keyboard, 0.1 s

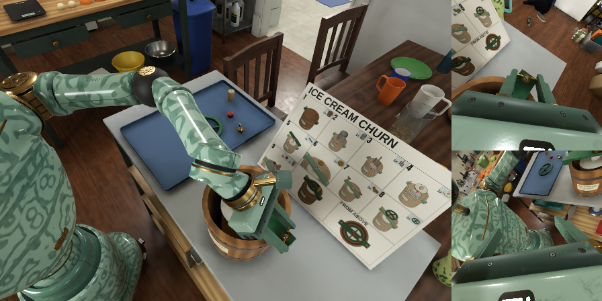R -250 339 28, -6 55 83, 91 37 -18, 110. L 134 488 178, 66 68 -31, -43 1 -90, 39. Base. Camera 686, 3 78 62, 100 -4 0

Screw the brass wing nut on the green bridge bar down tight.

L> e4 x39
